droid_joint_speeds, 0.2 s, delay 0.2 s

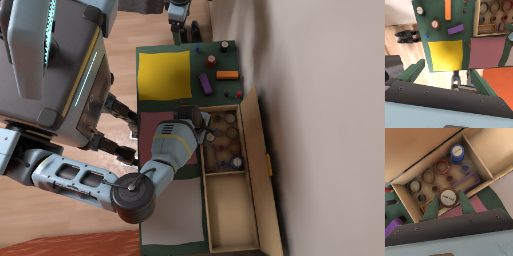R joints 112 9 -116 96 -112 66 -82, 507 -11 123, 42 -3 -91, -5 -100 1, 43. L joints -8 128 42 125 126 -81 53, 334 274 371, 0 0 -100, 0 -100 0, 110. Torso joints 490. Base. Camera 491 -236 1039, -6 26 -96, 97 23 0

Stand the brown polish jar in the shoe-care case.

[-0.19, -0.30, 0.10, -0.86, 0.33, -0.31, -1.18, 0.73, 0.00, 0.00, 0.00, 0.00, 0.00, 0.00, 0.00, 0.00, 0.000, 0.000, 0.000, 0.00]
